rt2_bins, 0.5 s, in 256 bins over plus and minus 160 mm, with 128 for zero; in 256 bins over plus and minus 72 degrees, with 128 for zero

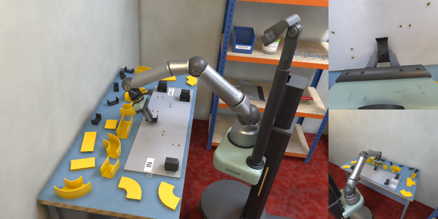R 519 193 46, -46 -17 -87, -35 94 0, 31. Base. Camera -139 1255 980, 39 -72 -58, -87 -49 3

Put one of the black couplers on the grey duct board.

0 128 128 123 128 127 127 201 128 128 128
